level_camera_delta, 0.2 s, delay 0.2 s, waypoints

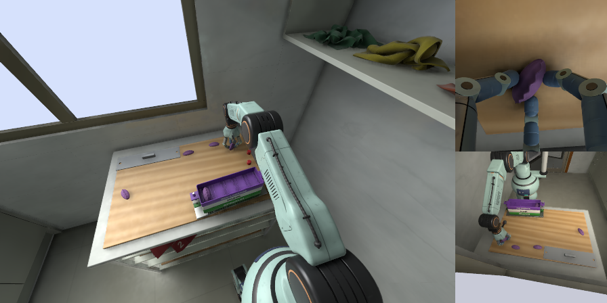R 24 704 661, 2 100 -1, -93 2 37, 31, tips 0 -24 146, 20 12 146, -20 12 146. Base. Camera 1552, 0 76 65, 100 0 0

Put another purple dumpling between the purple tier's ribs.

R500491499500501500484t500508497i493494497m507495497 B500501500
